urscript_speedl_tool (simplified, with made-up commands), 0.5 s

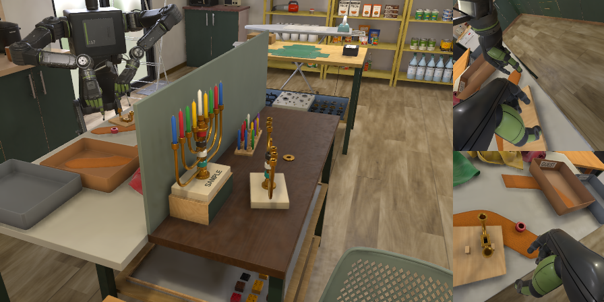R -585 637 1722, 10 97 22, 28 19 -94, 35, tips 15 12 125, 15 82 126, 6 44 73, -10 40 65, -21 39 59. L -516 626 1873, 0 100 0, 52 0 86, 29, tips 15 -16 124, 15 -77 126, 6 -43 74, -10 -40 66, -21 -39 59. Base. Camera 1542, 0 45 89, 100 0 0

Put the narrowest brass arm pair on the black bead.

right: speedl(in_tool([0.072, 0.199, 0.038, 0.00, 0.01, -0.01]), a=5)
right: rq_move(158)
right: set_thumb([0.000, 0.003, 0.000])
right: set_index([0.000, 0.000, 0.000])
right: set_middle([-0.001, 0.000, 0.000])
right: set_ring([0.000, -0.002, 0.000])
right: set_little([0.000, 0.001, 0.000])
left: speedl(in_tool([-0.009, -0.012, 0.007, 0.00, 0.00, 0.00]), a=5)
left: rq_move(178)
left: set_thumb([0.000, 0.000, 0.000])
left: set_index([0.000, 0.000, 0.000])
left: set_middle([0.000, 0.000, 0.000])
left: set_ring([0.000, 0.000, 0.000])
left: set_little([0.000, 0.000, 0.000])
set_base([0.000, 0.000, 0.000])
